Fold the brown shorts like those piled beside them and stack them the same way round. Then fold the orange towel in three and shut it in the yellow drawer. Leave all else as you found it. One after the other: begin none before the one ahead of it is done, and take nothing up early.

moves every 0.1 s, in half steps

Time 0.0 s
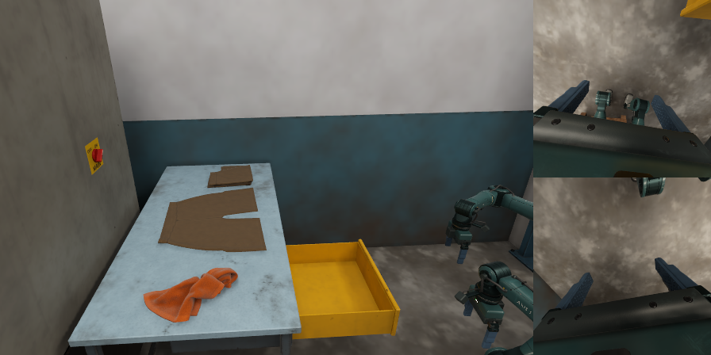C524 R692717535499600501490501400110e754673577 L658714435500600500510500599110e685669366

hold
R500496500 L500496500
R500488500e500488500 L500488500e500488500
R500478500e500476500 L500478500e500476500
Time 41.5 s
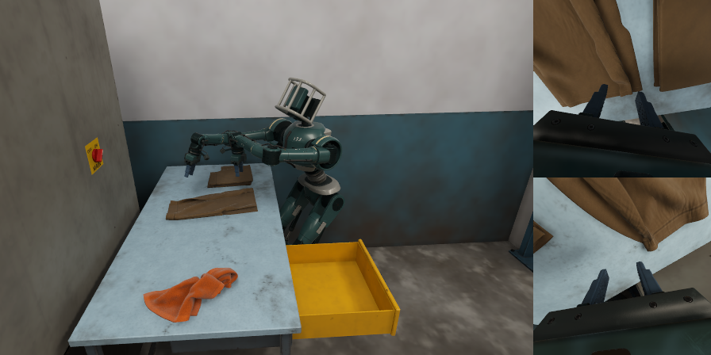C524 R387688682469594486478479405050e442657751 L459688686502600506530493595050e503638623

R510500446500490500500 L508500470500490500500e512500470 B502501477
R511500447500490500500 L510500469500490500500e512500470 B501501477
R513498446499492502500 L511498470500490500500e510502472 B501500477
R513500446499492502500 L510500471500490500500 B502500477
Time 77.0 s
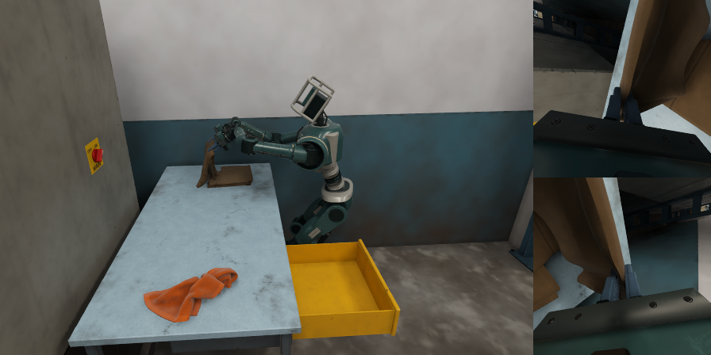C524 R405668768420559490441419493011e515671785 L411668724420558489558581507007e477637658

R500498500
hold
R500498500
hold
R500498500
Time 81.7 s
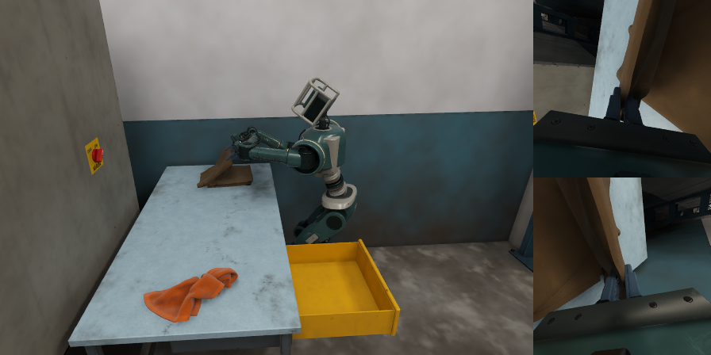C524 R432684771420560490441420492011e541687782 L437684727421560490559580507007e473645658

R512506502 L511506500
hold
hold
hold
hold
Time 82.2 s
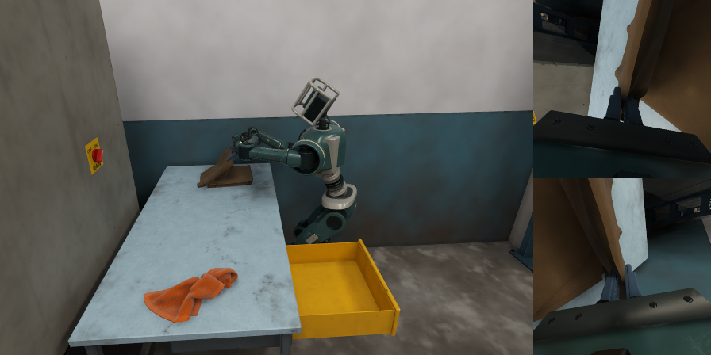C524 R433685771420560490441420492011e542688783 L438685727421560490560580507007e473645658

R509508501 L510506502
R522518501 L523516503
R535526505 L535524505
R539530505 L542530506501498502500
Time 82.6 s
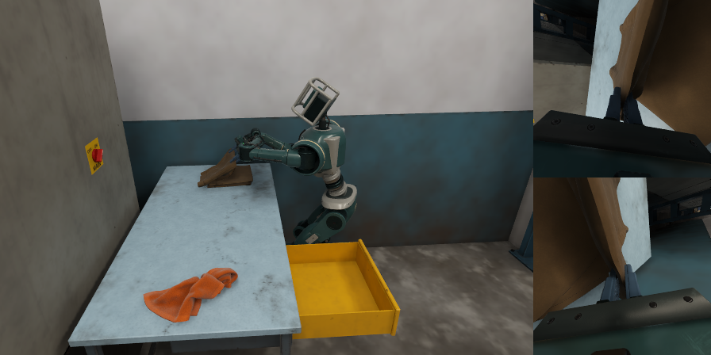C524 R438689772420560490441420492011e547691784 L443689727421560490559580507007e473647659

R541534505498498501500 L544534506
R544536506 L544536506499500503500
R544536506 L544536506
R541536505501500502500e549528503 L544536506
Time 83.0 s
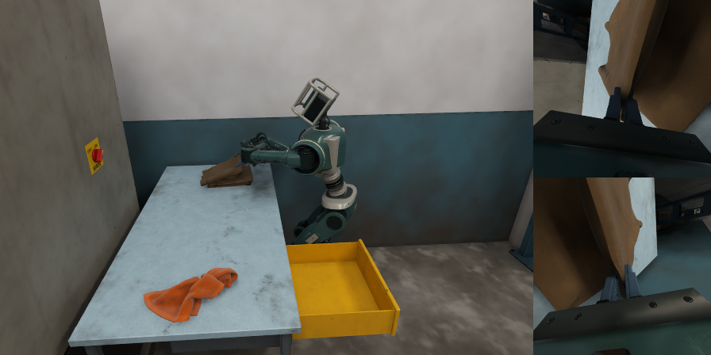C524 R447697773420559489441419493011e557697787 L453697729420558489558581508007e475652663

R541538505 L544538506500500500500
R542538506499500503500 L541536505
R542536506 L544536506499500503500e514518522
R541534505499500503500 L542534506e515510526
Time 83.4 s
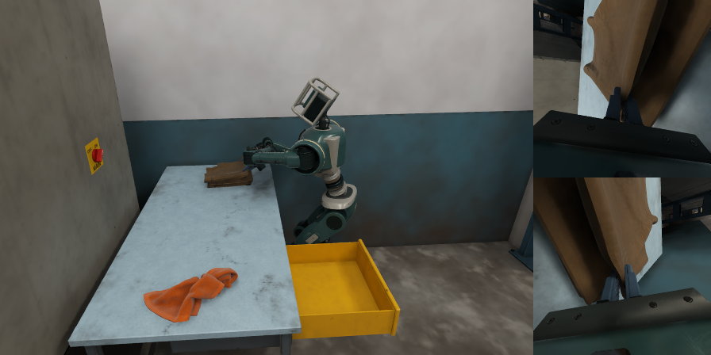C524 R456705774419558489443418493011e568702788 L462705730419557489557582507007e478657668

R532526504 L534526503499500503500e511498521
R523518503501500502500 L522518501e510498520
R512508502 L512508502e503496507
hold
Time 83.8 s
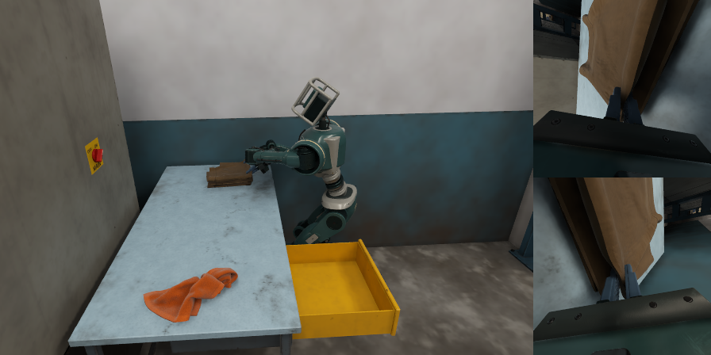C524 R460708774418556489444417493011e575704788 L466708730418556489556583507007e480657672

hold
hold
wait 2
R502502499
R502504499
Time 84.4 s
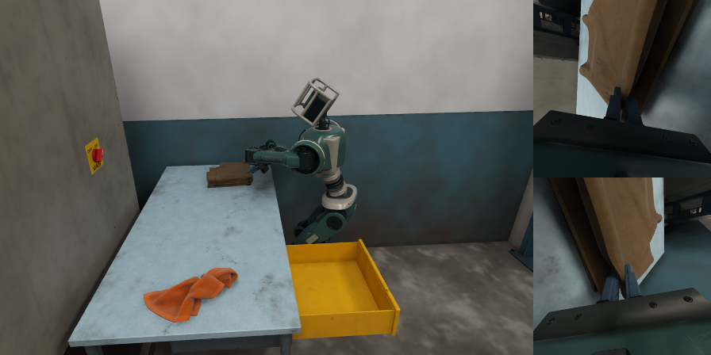C524 R460708774418557489444418493011e575704788 L466708730418556489556583507007e480657672

hold
hold
hold
R503498501 L504500500
R506498500498500501500 L506502500e502490506
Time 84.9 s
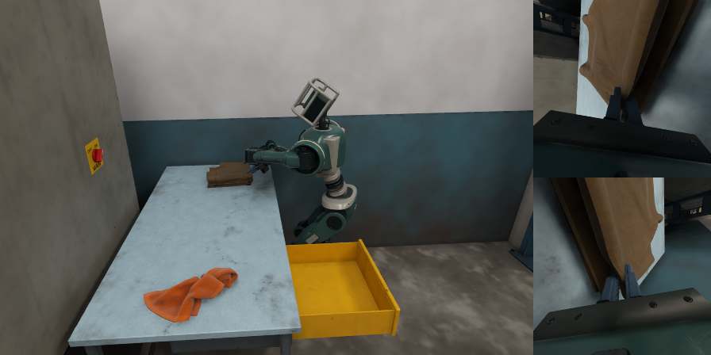C524 R460709774418557489444418493011e575704788 L466708730418556489556583507007e480657672

R511498500 L511502500501500502500e504484509
R511498500 L513500499e504484509
R509500501 L511500500e503486507
R507500501 L508500499e503488507
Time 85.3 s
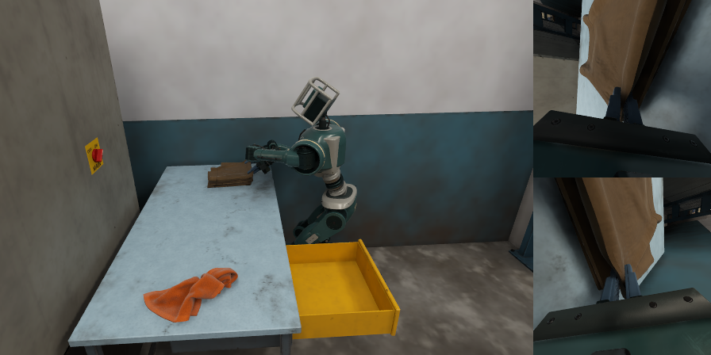C524 R462708774418556489444417493011e578704789 L468708730417555489555583507007e481654674

R504500500501502502500 Le502492506
hold
R500498500500500500500
hold
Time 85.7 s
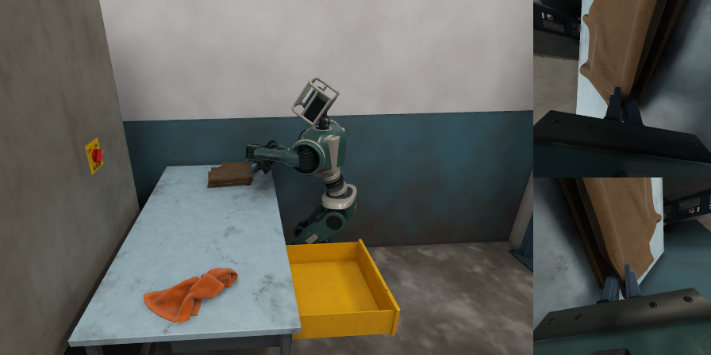C524 R463708774418556490445417493011e578704789 L469708730417555489555583507007e481653674

R500500500
R500500500500500500524 L500502500500500500526
R500500500
hold
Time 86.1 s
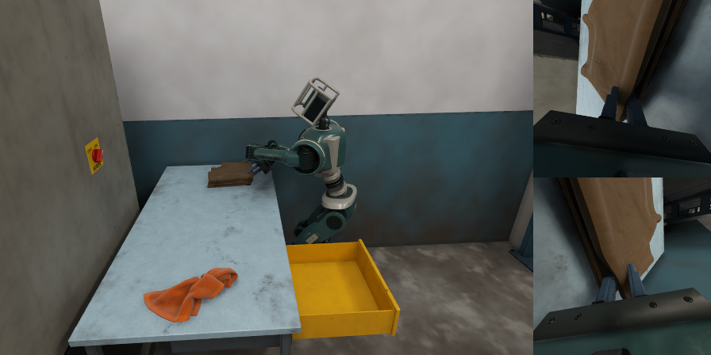C524 R463708774418556490445417493025e578704789 L469709730418555489555583507021e481653674

hold
hold
L504506500
hold
hold
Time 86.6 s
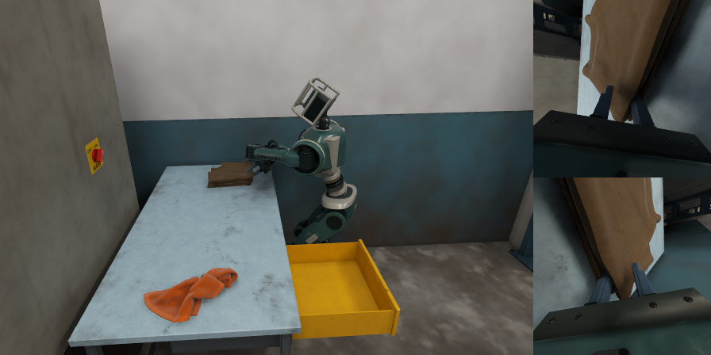C524 R463708774418556490445417493035e578704789 L468708730417555489554584507032e481653674

R502500499 L507502501
R513494501 L519498503501502497500e502486506
R529486503 L532490504500502496500e510472518
R547476504500498494500 L545474503500500494500e511454521
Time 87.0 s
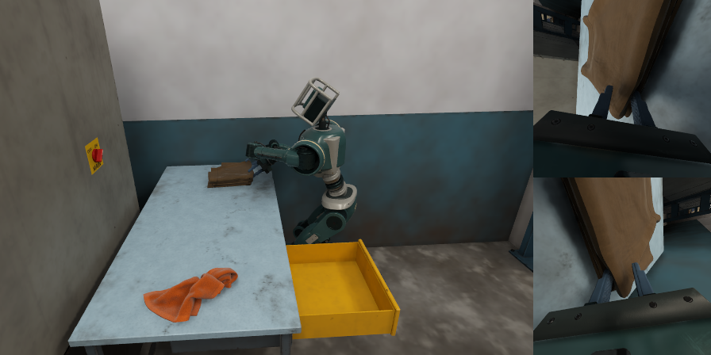C524 R465707775418556490445417493035e581704790 L471708730418556490555583507033e482650676

R555466501502498488500e515484515 L553464502502500488500e515442520
R541464500503500486500e503482523 L543462499503500486500e508440508
R521466498503500486500 L524464494502500484500e498448490
R507464491502500484500 L510464483501500482500e493444477
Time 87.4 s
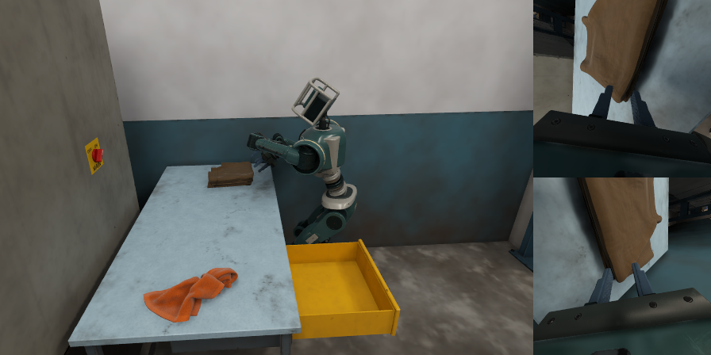C524 R475699775423563490437423492035e582699795 L481699730424564491563577508033e484638678

R501464482502500484500 L505466470500500480500e486440462
R500464474502500484500 L501466456502500480500e479446446
R499466468502500484500 L500466444503500481500e474458433
R496468460502500484500 L497466432503500481500e470470419
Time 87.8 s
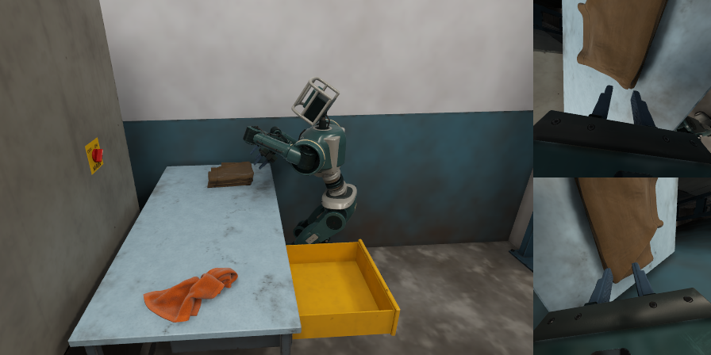C524 R475692769432572491428431491035e571695795 L482692721434575493574567509033e479626666

R496468454502500484500 L495468426501500482500
R496476460502498488500 L495476437500500485500
R497484471501498493500 L497484451500498489500
R498494486500500496500 L498492475
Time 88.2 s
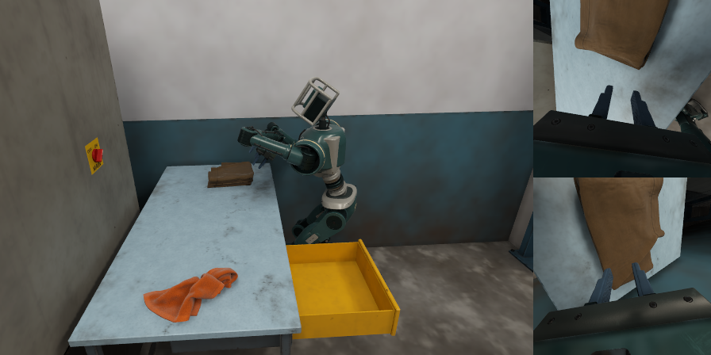C524 R474686762438578492423437490035e559691793 L481686708442581494581558510033e474623650

L499498492
hold
R500500500
hold
B501503504
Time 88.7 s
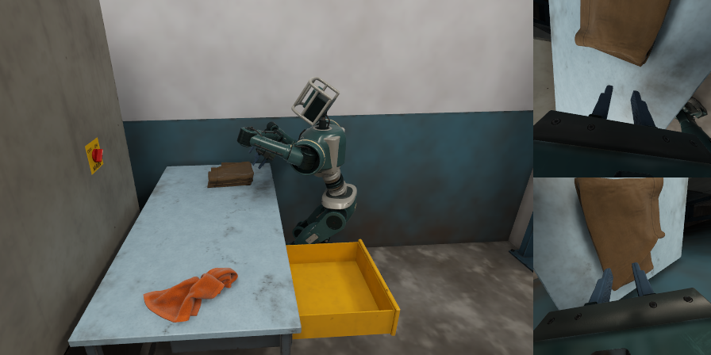C524 R474686761439579492422438490035e558691793 L481686706443582493581557510033e474623649

B504509512
B507515520
B509521528
B511526534
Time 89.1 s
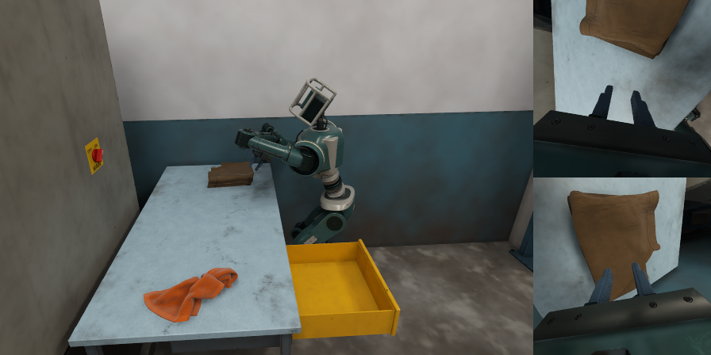C524 R465686750439579488423438486035e548691787 L475686697444582490581557515033e471623639

L500500500 B512530539
B513533543
B514535545
B514535546
